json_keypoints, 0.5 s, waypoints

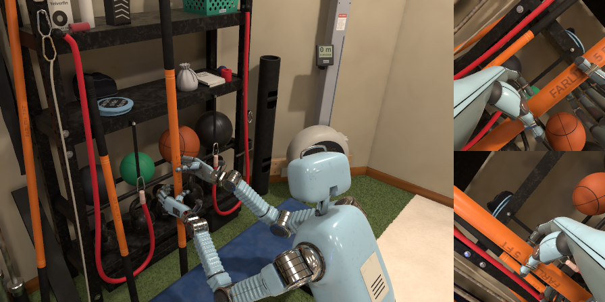R 868 69 848, 35 93 1, 93 -36 3, 31, tips 16 68 127, 24 116 128, 7 115 128, -11 115 123, -28 112 106. L 869 70 730, 46 -89 0, -89 -45 -6, 75, tips 16 -42 127, 25 -135 127, 6 -133 127, -11 -134 123, -28 -136 107. Camera -199 936 1660, 59 -65 -47, -73 -68 3
{"right": {"points": [825.8, -43.4, 847.3, 844.7, 77.7, 847.6, 892.0, 59.8, 849.3], "thumb": [15.9, 68.3, 127.1], "index": [24.2, 115.7, 128.1], "middle": [6.8, 115.0, 127.8], "ring": [-11.3, 115.4, 122.7], "little": [-27.6, 112.4, 106.1]}, "left": {"points": [814.6, 176.4, 729.9, 826.9, 47.9, 727.1, 911.5, 91.2, 732.8], "thumb": [16.3, -42.2, 127.5], "index": [24.7, -134.6, 127.2], "middle": [5.9, -133.3, 127.1], "ring": [-11.4, -133.6, 122.7], "little": [-27.9, -136.0, 106.6]}}

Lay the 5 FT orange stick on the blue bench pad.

{"right": {"points": [825.1, -43.9, 850.0, 851.0, 74.6, 850.6, 884.4, 61.9, 852.0], "thumb": [17.5, 87.9, 122.2], "index": [23.4, 97.3, 124.5], "middle": [6.6, 104.3, 125.3], "ring": [-11.1, 111.0, 121.7], "little": [-27.5, 111.8, 106.2]}, "left": {"points": [794.6, 214.2, 730.7, 808.2, 86.4, 727.9, 890.3, 128.4, 733.4], "thumb": [16.3, -44.6, 127.6], "index": [24.8, -133.2, 127.7], "middle": [6.9, -133.2, 127.1], "ring": [-11.3, -134.2, 122.6], "little": [-27.9, -136.9, 106.6]}}
